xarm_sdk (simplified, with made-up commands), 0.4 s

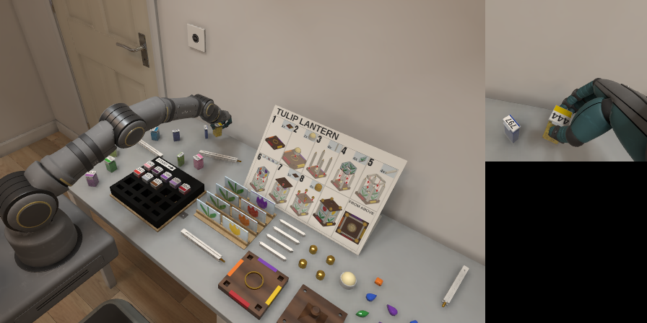R 740 50 889, 15 39 -91, 93 -36 0, 22, tips 13 21 104, 18 55 105, 4 56 105. Base. Camera -56 -651 1627, 61 45 -65, 62 -78 5
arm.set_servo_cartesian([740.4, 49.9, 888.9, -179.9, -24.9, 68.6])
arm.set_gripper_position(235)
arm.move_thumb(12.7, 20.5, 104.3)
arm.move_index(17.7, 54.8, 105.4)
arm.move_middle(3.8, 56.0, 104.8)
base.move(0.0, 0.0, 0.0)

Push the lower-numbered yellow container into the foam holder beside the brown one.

arm.set_servo_cartesian([646.1, 46.6, 924.0, -167.8, -25.8, 102.4])
arm.set_gripper_position(81)
arm.move_thumb(15.0, 43.9, 96.5)
arm.move_index(16.9, 38.1, 99.7)
arm.move_middle(3.9, 48.5, 102.0)
base.move(0.0, 0.1, 0.0)
